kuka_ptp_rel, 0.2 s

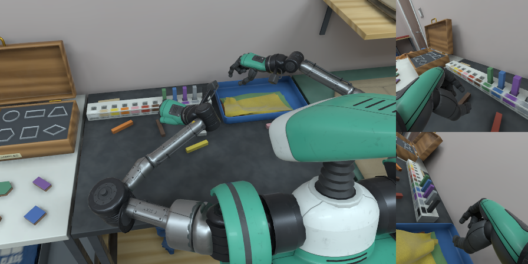R joints 103 29 -73 78 86 -37 -6, 724 29 904, 31 36 -88, 56 68 48, 17, tips 15 24 124, 15 69 126, 6 43 74, -10 40 66, -21 39 59. L joints 82 61 -57 128 21 -105 115, 597 284 881, 57 2 -82, -41 -86 -30, 14, tips 15 -26 124, 15 -67 126, 7 -43 74, -10 -41 66, -22 -39 59. Torso joints 92. Base. Camera -183 343 1593, 69 -13 -72, -18 -98 1

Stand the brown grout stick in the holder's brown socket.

R: PTP_REL {A1 -0.16, A2 -0.02, A3 -0.05, A4 -0.06, A5 0.01, A6 0.10, A7 -0.08}
L: PTP_REL {A1 -0.39, A2 -0.97, A3 -0.62, A4 -0.81, A5 -0.05, A6 -3.78, A7 7.01}
L: GRIP(13.6)
SET_torso({t1 0.8})
